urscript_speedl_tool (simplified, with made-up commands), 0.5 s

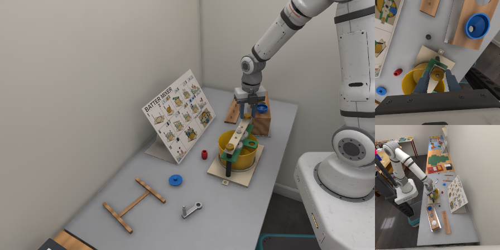R 211 570 811, 0 100 0, 100 0 10, 38. Base. Camera 741, -4 60 80, 100 7 0

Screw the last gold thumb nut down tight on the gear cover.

speedl(in_tool([0.001, 0.001, 0.001, 0.00, 0.00, -2.10]), a=5)
rq_move(166)
set_base([0.000, 0.000, 0.000])
